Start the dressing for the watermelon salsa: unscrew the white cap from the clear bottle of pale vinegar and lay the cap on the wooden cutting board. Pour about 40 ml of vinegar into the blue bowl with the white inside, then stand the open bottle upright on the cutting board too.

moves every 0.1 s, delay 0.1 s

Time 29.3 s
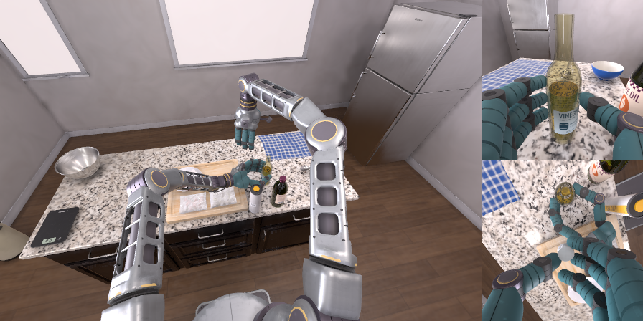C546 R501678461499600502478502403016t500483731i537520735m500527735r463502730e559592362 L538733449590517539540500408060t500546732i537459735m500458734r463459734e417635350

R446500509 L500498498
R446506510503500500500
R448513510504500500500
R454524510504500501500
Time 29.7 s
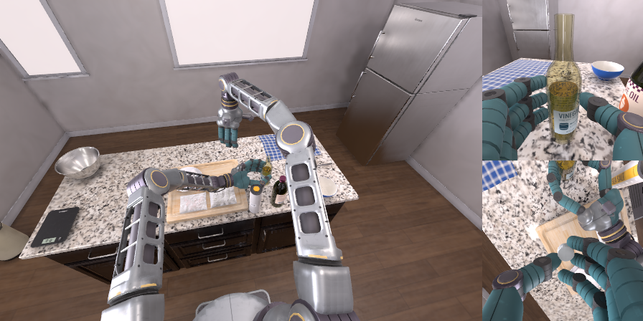C546 R479681466498600504477504403016t500483731i537520735m500527735r463502730e538599366 L538733449590517539540500408060t500546732i537459735m500458734r463459734e418636350

R461533509504500501500
R472543507e476535505
R482549506504500501500
R492552504
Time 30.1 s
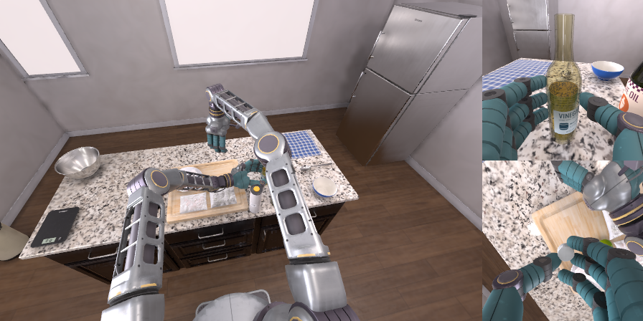C546 R466698470498600507477506403016t500483731i537520735m500527735r463502730e527612368 L538733449590517539540500408060t500546732i537459735m500458734r463459734e418636350

R498553503
R501553501
R501552501502500501500
R501548501
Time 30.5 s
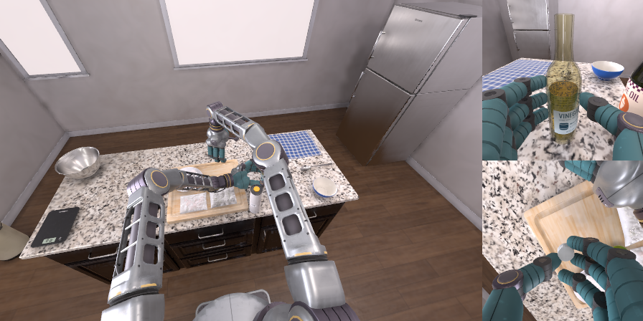C546 R465724472497600508477507403016t500483731i537520735m500527735r463502730e526622370 L538733449590517539540500408060t500546732i537459735m500458734r463459734e418636350

R501544500
R502538500502500501500e499529502
R501533499 L500498499
R502527498
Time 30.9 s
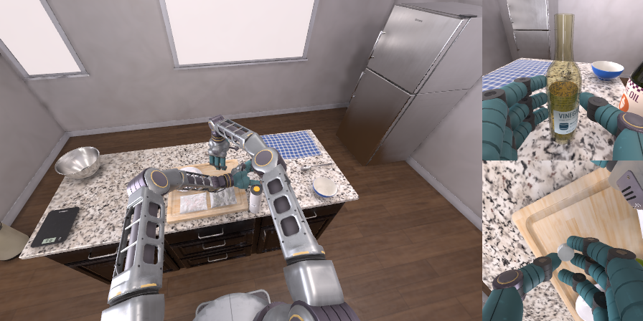C546 R465738473497600509477508403016t500483731i537520735m500527735r463502730e526632370 L538733449590517539540500408060t500546732i537459735m500458734r463459734e418635350

R501520498
R501514498 L500498498
R500510498t500511496i500490496m500488496
R501504498t500504499i500496499m500496499
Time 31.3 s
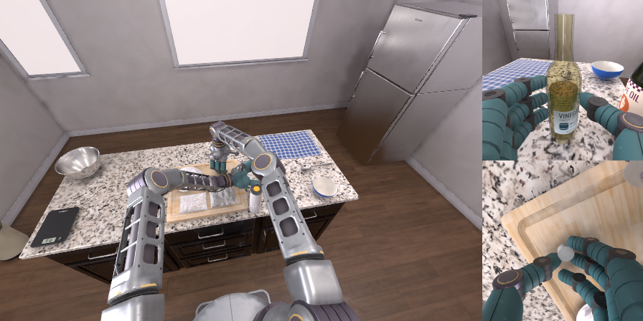C546 R465746473497600509477508403017t500483731i537520734m500527735r463502730e525636371 L538733449590517539540500408060t500546732i537459735m500458734r463459734e418636350

Rt500499500i500501500m500501500r500501500
Ri500502500m500502500r500502500
Rt500499499i500503500m500502500r500503500
Rt500499499i500503501m500503500r500503500
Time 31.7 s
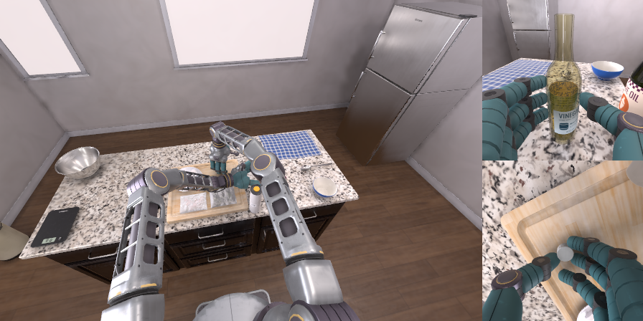C546 R465746473497599510477509403020t500480732i537521734m500528735r463504730e525636371 L538733449590517539540500408060t500546732i537459735m500458734r463459734e418636350

Rt500494499i500507501m500507500r500509501
Rt500486500i500514501m500513500r500520503
Rt500480500i500517501m500517500r500526504
Rt500486501i500520501m500517500r500521503
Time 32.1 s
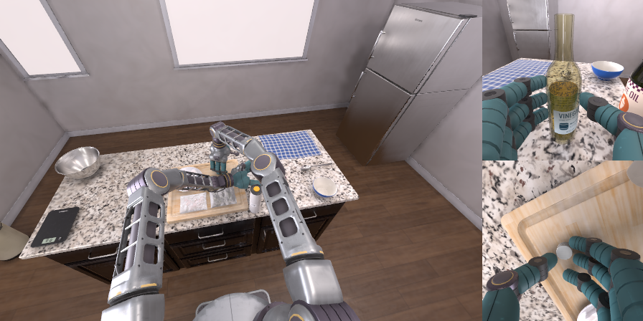C546 R465746473497599510477509403041t500468731i537529733m500538734r463521733e525636371 L538733449590517539540500408060t500546732i537459735m500458734r463459734e418636350

Rt500494500i500517501m500514500r500513501
Ri500514501
Rt500501500i500510502r500503500
Rm500502500
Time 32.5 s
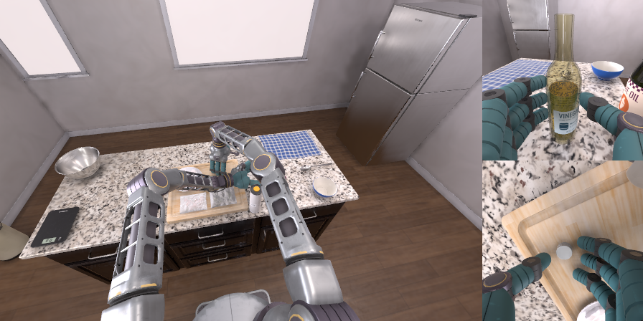C546 R465746473497600509477508403060t500462732i537541733m500550734r463534734e525636371 L538733449590517539540500408060t500546732i537459735m500458734r463459734e418636350

Ri500506503m500500501
Ri500505503m500498501
Ri500504503m500496501
Ri500504503m500495501
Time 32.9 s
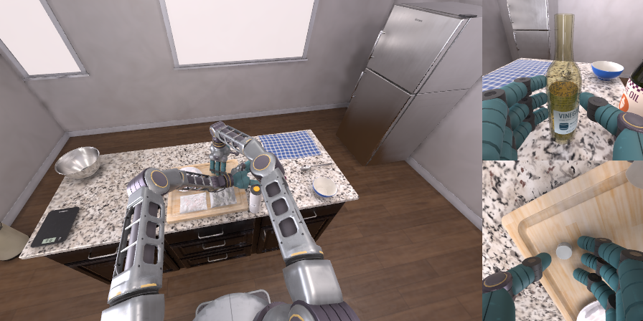C546 R465746473497600509477508403058t500463732i537540734m500549735r463535734e525636371 L538733449590517539540500408060t500546732i537459735m500458734r463459734e418636350

Ri500504502m500495500 Li500513496
Ri500503502m500495499
Rm500495499
Ri500502502m500495500
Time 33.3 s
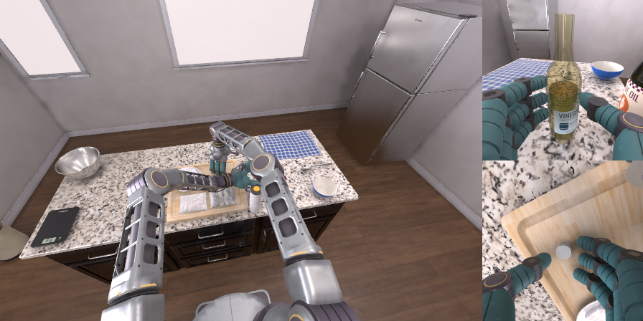C546 R465745473497600509477508403051t500463732i537539735m500542734r463535734e524637371 L538733449590517539540500408060t500546732i537459734m500458734r463459734e418636350

Rm500495500
Rm500495500
Ri500502501m500495500
Ri500501501
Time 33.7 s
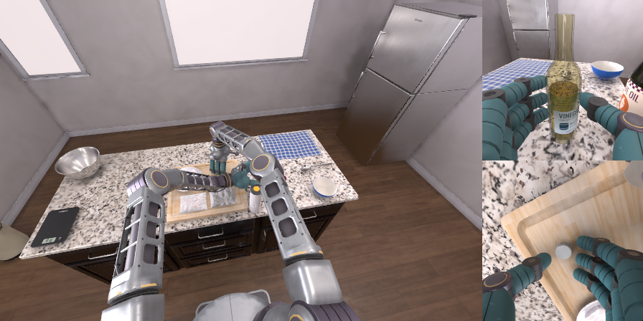C546 R465745473497600509477508403045t500463732i537539735m500536734r463535734e524637371 L538733449590517539540500408060t500546732i537459734m500458734r463459734e418636350

hold
hold
R499493498i500500501
R500483498
R501468498502500501500i500498499
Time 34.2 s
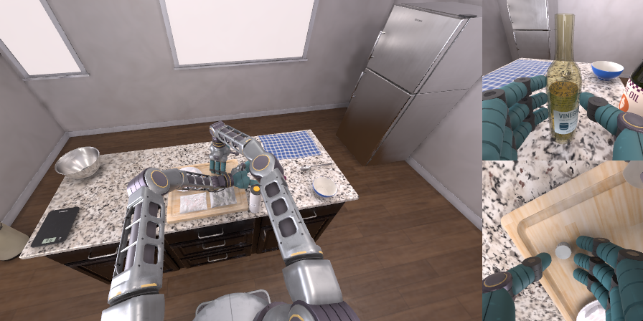C546 R465743473497600509477508403044t500463732i537539736m500535734r463535734e526634370 L538733449590517539540500408060t500546732i537459734m500458734r463459734e418635350

R503457497502501501500i500496499
R506450496504504502500i500496499e521469501
R509447494505507503500t500496500i500501499m500503500r500504500e530464499 L500498498
R512444494507509503500t500492500i500507499m500508500r500508500e533459495
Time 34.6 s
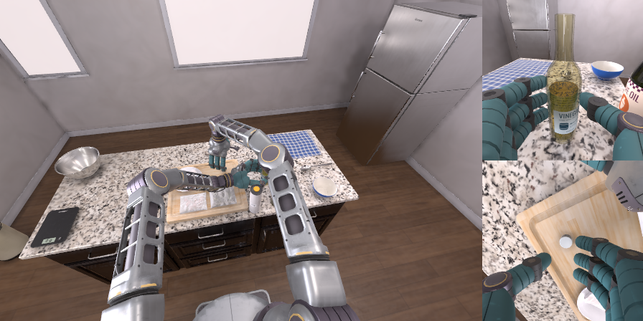C546 R467727472496599515473514405044t500463732i537536735m500535734r463535734e539617370 L538733449590517539540500408060t500546732i537459734m500458734r463459734e418636350

R514444493508510503500
R513444492508510504500i500505500
R513445493507510504500
R514445493507510503500e519465485
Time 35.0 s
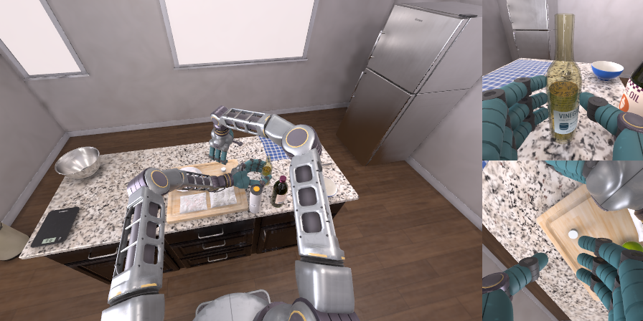C546 R473701470494595532456526414060t500455732i537543734m500543734r463542734e554594363 L538733449590517539540500408060t500546732i537459734m500458734r463459734e418636350

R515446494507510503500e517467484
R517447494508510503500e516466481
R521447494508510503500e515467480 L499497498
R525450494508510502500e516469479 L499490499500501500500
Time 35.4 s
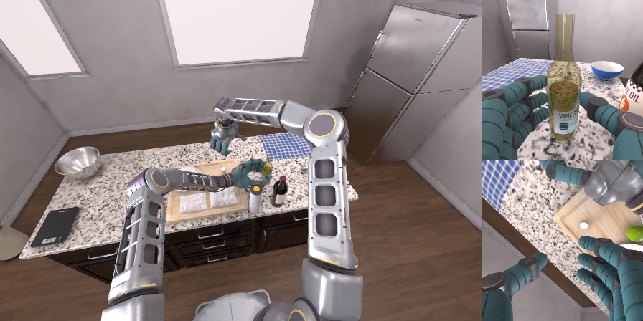C546 R479681468495590543444534424060t500455732i537543734m500543734r463543734e563576353 L538733449591517539540500408060t500546732i537459734m500458734r463459734e418636350

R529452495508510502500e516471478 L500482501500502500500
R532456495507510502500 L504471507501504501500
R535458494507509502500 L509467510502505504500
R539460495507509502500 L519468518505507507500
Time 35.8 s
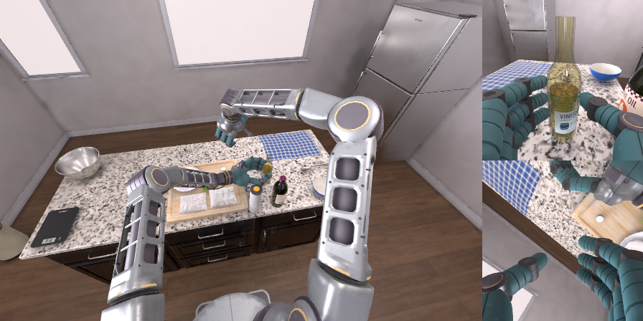C546 R494660466500583556431541440060t500455732i537543734m500543734r463543734e572561340 L540725452592519534535501406060t500546732i537460734m500459734r463461734e422629351

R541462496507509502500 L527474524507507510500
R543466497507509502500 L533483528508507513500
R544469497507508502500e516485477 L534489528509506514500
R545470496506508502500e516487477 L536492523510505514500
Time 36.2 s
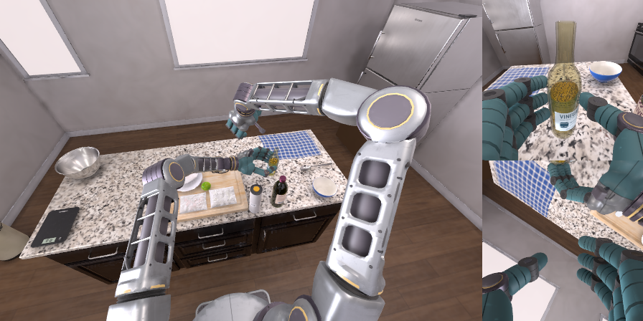C546 R510647466504576564423543453060t500455732i537543734m500543734r463543734e579550326 L550719461592531526522514404059t500546732i537460734m500460734r463462734e443626353

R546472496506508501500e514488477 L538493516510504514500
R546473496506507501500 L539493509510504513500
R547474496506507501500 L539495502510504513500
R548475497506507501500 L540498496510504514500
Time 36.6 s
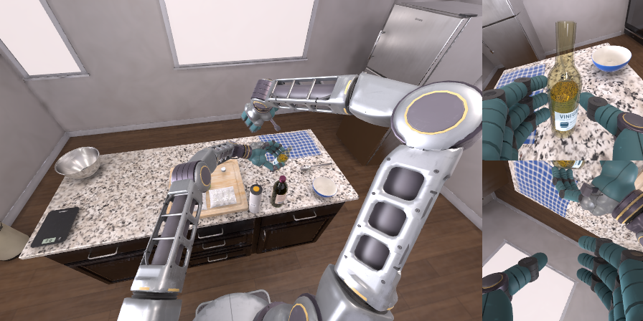C546 R531636465508570571417545466060t500455732i537543734m500543734r463543734e585543313 L566719467586546521507529405059t500546732i537460734m500460734r463462734e463628352

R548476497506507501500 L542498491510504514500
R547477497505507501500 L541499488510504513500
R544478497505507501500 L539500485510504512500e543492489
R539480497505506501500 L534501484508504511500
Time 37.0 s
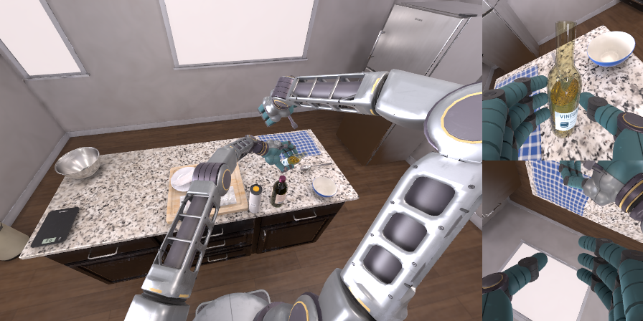C546 R554625465515564576413545479060t500455732i537543734m500543734r463543734e587538302 L585721463576561521491543410059t500546732i537460734m500460734r463462734e480623348

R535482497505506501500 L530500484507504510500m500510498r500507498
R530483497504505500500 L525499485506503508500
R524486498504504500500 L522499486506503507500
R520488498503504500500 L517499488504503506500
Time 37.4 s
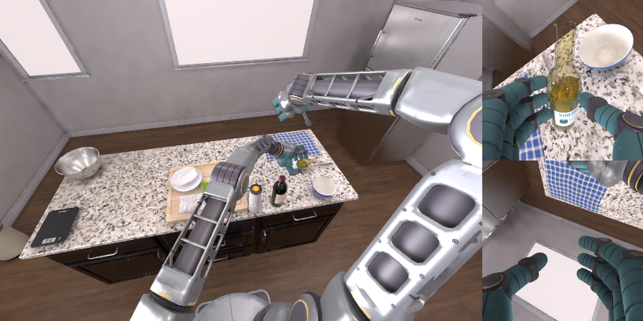C546 R566619465518559578411544487060t500455732i537543734m500543734r463543734e588535295 L596723458570568522481547414057t500545732i537460734m500461734r463468732e492620344

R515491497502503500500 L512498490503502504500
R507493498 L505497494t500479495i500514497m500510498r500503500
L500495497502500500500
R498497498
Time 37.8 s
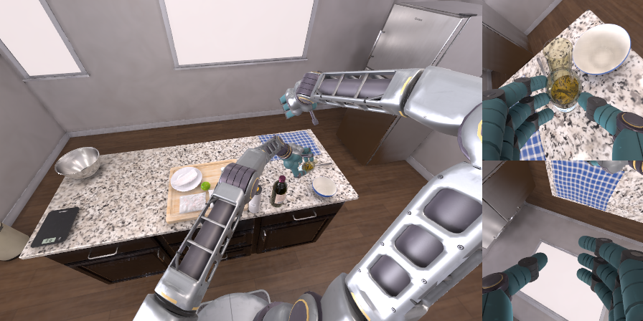C546 R572617465520558579411544491060t500455732i537543734m500543734r463543734e588534294 L600724455566571523476549416053t500544732i537459734m500462734r463471732e496619342

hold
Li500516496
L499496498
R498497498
